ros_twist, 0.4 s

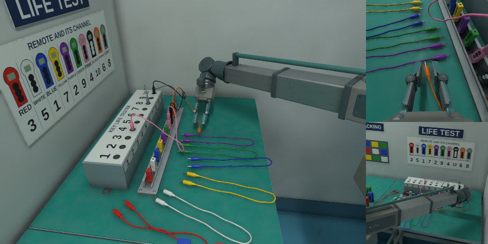R 399 651 46, -76 11 -64, 14 99 0, 20. Base. Camera -385 571 538, 83 15 -53, 16 -99 -4

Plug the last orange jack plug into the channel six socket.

twist: {linear: {x: 0.000, y: 0.000, z: -0.032}, angular: {x: 0.00, y: 0.00, z: 0.00}}
gripper: {position: 0.020}
cmd_vel: {linear: {x: 0.000, y: 0.000}, angular: {z: 0.000}}
